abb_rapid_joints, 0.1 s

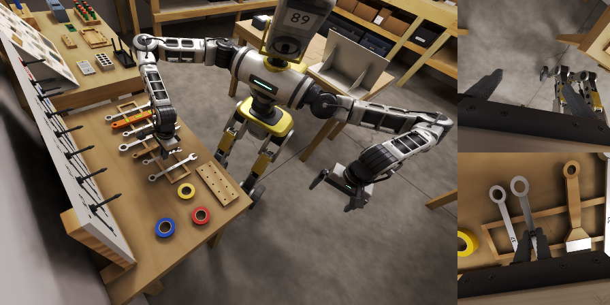R joints 92 47 -108 109 78 -73 -100, 437 -199 52, 13 -4 -99, -26 -96 0, 11. L joints 34 106 -24 126 107 -90 28, 286 391 212, 0 0 -100, 0 -100 0, 110. Torso joints 335. Base. Camera 753 215 760, -56 -25 -79, -57 81 16
T_ROB_R: MoveAbsJ [91.6,47.2,-107.6,109.4,77.7,-72.8,-99.9], vmax, fine, tool0;
T_ROB_R: g_MoveTo 10.8;
T_ROB_L: MoveAbsJ [34.0,106.4,-24.4,126.0,107.3,-90.4,28.1], vmax, fine, tool0;
T_ROB_L: g_MoveTo 110.0;
Set_torso [335.0];
Set_base [0.0,0.0,0.0];

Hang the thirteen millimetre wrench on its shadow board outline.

T_ROB_R: MoveAbsJ [94.1,41.6,-106.9,110.4,65.5,-74.1,-90.1], vmax, fine, tool0;
T_ROB_R: g_MoveTo 0.0;
Set_base [0.1,0.0,0.0];
